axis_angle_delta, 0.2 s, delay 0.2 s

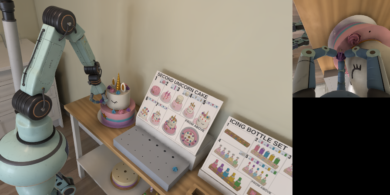R 353 211 75, 19 0 -98, 96 -19 19, 23, tips 0 -20 132, 15 9 131, -17 10 132. Base. Camera 63 -872 845, 41 73 -54, 89 -44 8

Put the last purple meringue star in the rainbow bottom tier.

position: 0.1 0.0 -0.6; gripper: 2.4; thumb: 0.0 -0.1 0.0; index: 0.1 0.1 0.0; middle: -0.1 0.1 0.0
base: 0.0 0.0 0.0
